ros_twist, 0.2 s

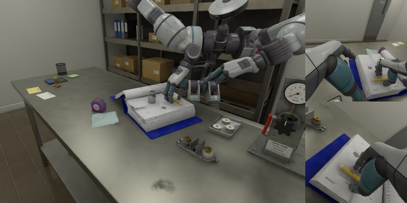R 555 -345 89, -7 -4 -100, 62 -79 -1, 41, tips 21 28 154, 29 90 155, 5 88 155. L 687 -194 226, -52 -43 -73, -59 80 -5, 84, tips 22 14 152, 30 -130 154, 8 -50 80. Camera 1464 -463 477, -91 0 -41, -1 100 1

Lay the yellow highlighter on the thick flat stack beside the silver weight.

right_twist: {linear: {x: 0.000, y: 0.000, z: 0.000}, angular: {x: 0.00, y: 0.00, z: 0.00}}
right_gripper: {position: 0.042}
right_thumb: {thumb_x: 0.000, thumb_y: 0.000, thumb_z: 0.000}
right_index: {index_x: 0.005, index_y: -0.007, index_z: 0.000}
right_middle: {middle_x: 0.000, middle_y: 0.000, middle_z: 0.000}
left_twist: {linear: {x: 0.000, y: 0.000, z: 0.000}, angular: {x: 0.00, y: 0.00, z: 0.00}}
left_gripper: {position: 0.083}
left_thumb: {thumb_x: 0.000, thumb_y: 0.000, thumb_z: 0.000}
left_index: {index_x: 0.000, index_y: 0.000, index_z: 0.000}
left_middle: {middle_x: 0.000, middle_y: 0.000, middle_z: 0.000}
